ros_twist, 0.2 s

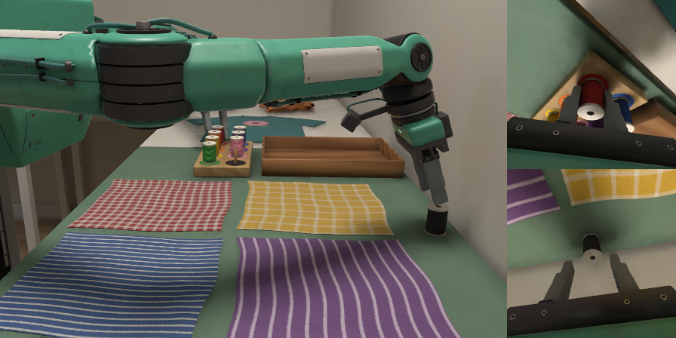R 829 -112 75, 34 5 -94, -13 99 0, 52. L 385 296 46, 21 -27 -94, 79 61 0, 30. Base. Camera 664 -848 321, -15 94 -29, 99 16 1

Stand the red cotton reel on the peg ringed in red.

right_twist: {linear: {x: 0.000, y: 0.000, z: 0.000}, angular: {x: 0.00, y: 0.00, z: 0.00}}
right_gripper: {position: 0.052}
left_twist: {linear: {x: -0.001, y: -0.003, z: -0.003}, angular: {x: -0.01, y: 0.01, z: 0.00}}
left_gripper: {position: 0.045}
cmd_vel: {linear: {x: 0.000, y: 0.000}, angular: {z: 0.00}}
